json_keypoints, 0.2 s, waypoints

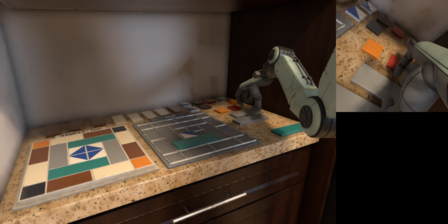R 584 -262 26, 0 1 -100, 99 -13 0, 31, tips 21 22 131, 21 91 132, 8 52 90, -13 49 80. Base. Camera -50 501 341, 82 -47 -32, -50 -86 -3
{"arm": {"points": [584.2, -263.0, 146.5, 559.0, -258.9, 26.5, 609.3, -265.2, 26.5], "thumb": [21.3, 21.9, 130.7], "index": [21.4, 91.2, 132.1], "middle": [7.8, 52.2, 89.6], "ring": [-13.4, 48.7, 79.8]}, "base": [0.0, 0.0, 0.000]}

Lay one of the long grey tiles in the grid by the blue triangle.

{"arm": {"points": [584.7, -261.4, 146.4, 559.3, -257.6, 26.4, 609.9, -264.2, 26.3], "thumb": [21.3, 22.0, 130.7], "index": [21.1, 91.7, 131.8], "middle": [7.8, 52.0, 89.3], "ring": [-13.4, 48.6, 79.2]}, "base": [0.1, 0.0, 0.000]}
